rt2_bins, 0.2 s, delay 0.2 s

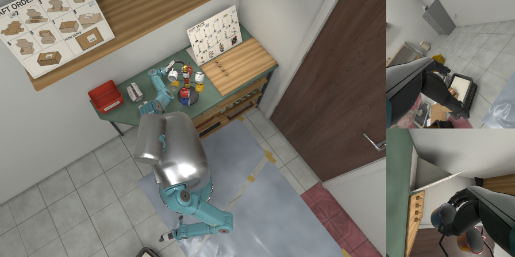R -253 -674 918, -84 40 -38, -54 -70 47, 51, tips 15 14 124, 25 80 125, 6 79 125. L 189 360 734, 0 0 -100, -100 0 0, 96, tips 15 12 123, 21 -106 124, 4 -106 125. Base. Camera -9 413 2586, -9 -35 -93, -94 33 -3

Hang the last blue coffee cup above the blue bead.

0 127 132 125 129 127 124 158 128 128 128 128 128 128 128 128 128 128 128 128 128 128 128 0 128 128 128 128 128 128 128 128 128 128 128 128
